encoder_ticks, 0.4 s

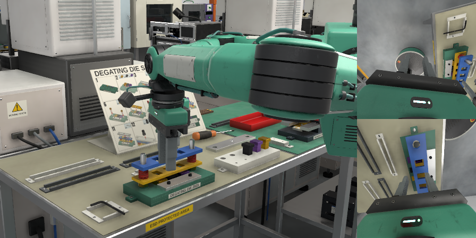R joints 89 9 -90 92 -91 90 23, 535 74 131, 0 0 -100, -87 49 0, 46. L joints 124 71 -122 125 -81 85 -92, 452 355 179, 0 0 -100, 61 -79 0, 35. Torso joints 607. Base. Camera 181 1216 522, 27 -93 -27, -96 -28 1
3064,2151,1025,3097,1017,3073,2307,46,3463,2856,661,3467,1126,3013,998,35,607,0,0,2048

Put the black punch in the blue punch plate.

3072,2314,1037,3224,1027,3085,2233,46,3463,2857,661,3468,1126,3013,997,35,607,0,0,2048
